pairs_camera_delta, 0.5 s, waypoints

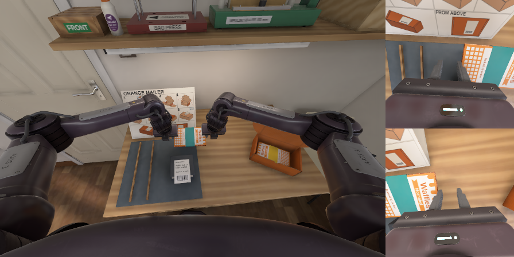R 99 36 707, 1 35 94, 100 -4 1, 35. L -131 45 700, -3 35 94, 100 -3 5, 35. Base. Head 0 52. Camera 705, 0 -62 -79

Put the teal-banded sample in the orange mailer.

R: position x=-6 y=+0 z=-2 rotation rx=+0.0 ry=-1.1 rz=+0.3 grip=+2 | L: position x=+6 y=-1 z=-1 rotation rx=+0.1 ry=+1.0 rz=-0.3 grip=+2 | base forward=+2 left=-18 turn_left=-2.5
